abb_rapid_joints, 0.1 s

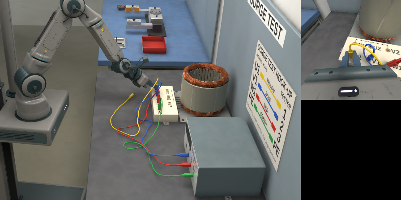R joints -36 28 -17 125 -26 -26 -155, 593 228 68, 69 37 -62, 47 -88 0, 12. Torso joints 481. Base. Camera 676 -1637 1115, -5 85 -52, 100 8 5
MoveAbsJ [-35.7,27.5,-17.3,124.5,-25.9,-25.7,-155.0], vmax, fine, tool0;
g_MoveTo 11.7;
Set_torso [480.6];
Set_base [0.0,0.0,0.0];

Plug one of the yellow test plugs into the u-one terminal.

MoveAbsJ [-35.8,28.8,-17.3,124.2,-25.7,-26.0,-155.0], vmax, fine, tool0;
g_MoveTo 0.0;
